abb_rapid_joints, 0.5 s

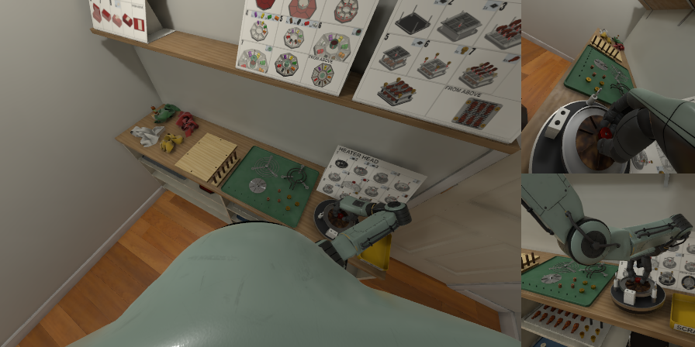R joints 69 28 67 37 -103 -100, 374 -437 971, 0 0 -100, 80 60 0, 19, tips 20 35 148, 31 74 150, 8 73 150, -13 52 67. Torso joints 839. Base. Camera 101 -8 1807, 56 -5 -83, -10 -100 0
MoveAbsJ [68.6,27.6,67.0,36.8,-102.8,-99.7], vmax, fine, tool0;
g_MoveTo 18.6;
Set_thumb [19.7,35.5,148.3];
Set_index [31.3,73.7,150.1];
Set_middle [8.3,72.6,149.6];
Set_ring [-13.4,52.2,66.9];
Set_torso [839.1];
Set_base [0.0,0.0,0.0];

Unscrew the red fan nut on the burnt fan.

MoveAbsJ [69.6,22.5,75.1,37.4,-96.9,-86.2], vmax, fine, tool0;
g_MoveTo 20.7;
Set_thumb [19.6,34.4,148.3];
Set_index [31.8,74.4,150.1];
Set_middle [8.3,73.6,149.6];
Set_ring [-13.3,52.2,66.8];
Set_base [0.2,0.1,0.0];
